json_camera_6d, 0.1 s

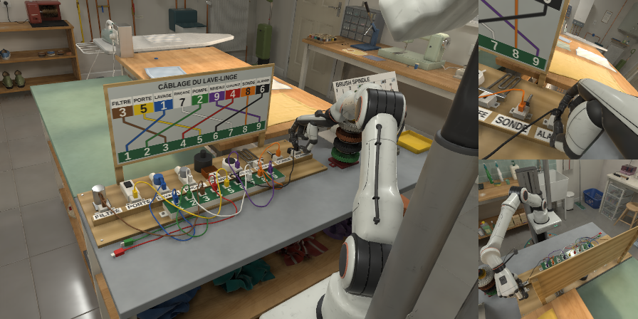R 233 -43 1441, -32 85 42, -44 -52 73, 7, tips 21 46 153, 27 84 156, 10 64 89, -15 61 79, -32 60 72. Base. Camera 727, 6 -86 -51
{"arm": {"position": [0.233, -0.043, 1.441], "rotation": [-0.842, -0.051, -0.537, -0.435, -0.523, 0.733], "gripper": 0.007, "thumb": [0.021, 0.046, 0.153], "index": [0.027, 0.084, 0.156], "middle": [0.010, 0.064, 0.089], "ring": [-0.015, 0.061, 0.079], "little": [-0.032, 0.060, 0.072]}, "base": [0.000, 0.000, 0.000]}

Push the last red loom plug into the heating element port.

{"arm": {"position": [0.234, -0.063, 1.429], "rotation": [-0.842, -0.051, -0.536, -0.435, -0.523, 0.733], "gripper": 0.013, "thumb": [0.023, 0.042, 0.154], "index": [0.025, 0.091, 0.157], "middle": [0.009, 0.062, 0.100], "ring": [-0.015, 0.059, 0.086], "little": [-0.031, 0.058, 0.077]}, "base": [0.000, 0.000, 0.000]}
